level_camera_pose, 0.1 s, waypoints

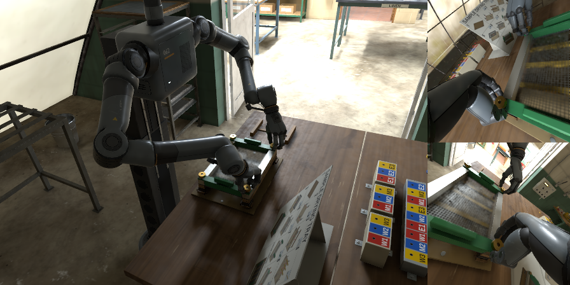R 72 793 850, 1 100 -2, 68 0 73, 29, tips 17 24 123, 26 69 125, 6 70 124, -13 40 65. L 209 792 1111, -1 100 2, -36 -2 93, 28, tips 16 -24 123, 26 -69 124, 6 -69 124, -14 -42 56. Base. Camera 893, -4 57 82, 100 6 0
R518698463501600498568500573029t500500500i500500500m500500500r500500500 L552698528499600502464498593028t500500500i500500500m500500500r500500500 B500500500

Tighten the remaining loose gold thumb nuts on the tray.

R518698463501600499529501596030m500499500r500500501 L552698528500600501429499570028r500501500
